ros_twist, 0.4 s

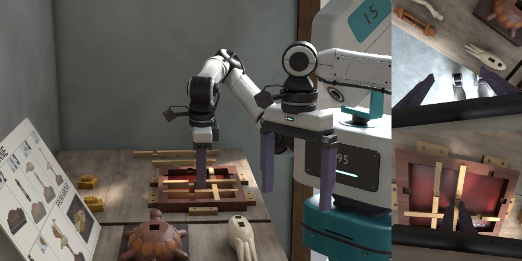R 252 -359 810, -8 -10 -99, -64 -76 13, 13. L 429 98 936, 0 0 -100, 0 -100 0, 128. Base. Camera 1332 816 1342, -65 -72 -24, -74 67 -1

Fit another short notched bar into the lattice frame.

right_twist: {linear: {x: -0.003, y: -0.004, z: -0.021}, angular: {x: 0.20, y: -0.16, z: 0.00}}
right_gripper: {position: 0.000}
left_twist: {linear: {x: 0.000, y: 0.000, z: 0.000}, angular: {x: 0.00, y: 0.00, z: 0.00}}
left_gripper: {position: 0.128}
cmd_vel: {linear: {x: 0.000, y: 0.000}, angular: {z: 0.000}}
